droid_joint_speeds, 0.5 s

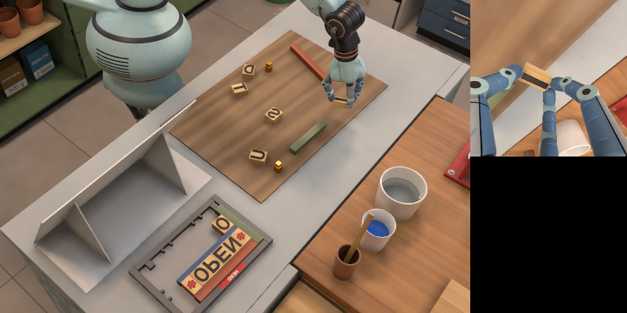R joints 103 62 55 11 52 -13, -173 -713 80, -2 -22 -97, -9 -97 22, 30, tips 0 -47 147, 9 6 148, -9 6 148. Torso joints 280. Base. Camera -1222 -820 1116, 57 24 -79, 40 -92 1

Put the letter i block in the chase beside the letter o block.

[0.00, -0.01, 0.01, 0.00, -0.01, 0.00, 0.90, 0.000, 0.000, 0.000, 0.000, 0.000, 0.000, 0.000, 0.000, 0.000, 0.000, -0.229, 0.051, -0.162]
